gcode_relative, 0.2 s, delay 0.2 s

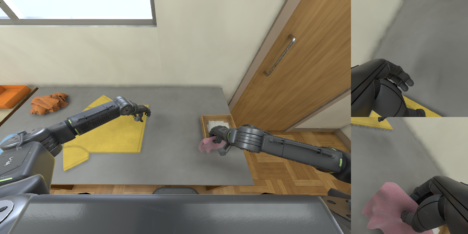R 355 -181 932, -5 -1 -100, 93 35 -5, 0, tips 14 37 102, 18 49 104, 3 49 105, -10 45 103, -23 46 92. L 540 188 852, -7 5 -100, -82 57 8, 40, tips 12 -13 104, 18 -66 105, 3 -66 105, -11 -65 102, -23 -67 92. Base. Head 0 54. Camera 126 0 1445, 58 0 -81, 0 -100 0

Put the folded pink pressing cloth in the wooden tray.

T1 G91 G1 X-2.5 Y-17.2 Z-2.8 A-0.2 B0.7 C-3.6 S0.2
T2 G91 G1 X0.0 Y-0.3 Z0.2 A0.0 B0.0 C0.0 S40.2
